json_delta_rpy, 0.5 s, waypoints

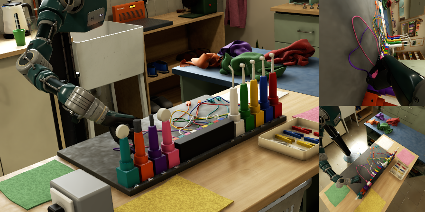R 538 -543 61, 52 -22 -82, 39 92 0, 1, tips 17 35 124, 16 56 126, 7 45 62, -10 42 56, -22 42 51. Base. Camera 1258 -1778 710, -42 84 -34, 91 42 -8

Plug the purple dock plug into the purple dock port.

{"arm": {"position": {"x": 6.1, "y": 2.8, "z": 1.6}, "rotation": {"roll": -2.8, "pitch": -4.5, "yaw": -0.8}, "grip": 0.00, "thumb": {"thumb_x": 1.0, "thumb_y": 22.0, "thumb_z": -8.0}, "index": {"index_x": 3.8, "index_y": -22.1, "index_z": -9.9}, "middle": {"middle_x": 0.0, "middle_y": 0.0, "middle_z": -0.2}, "ring": {"ring_x": -0.4, "ring_y": -0.5, "ring_z": -0.3}, "little": {"little_x": 0.4, "little_y": 0.0, "little_z": -0.1}}, "base": {"forward": 0.1, "left": 0.0, "turn_left": 0.0}}
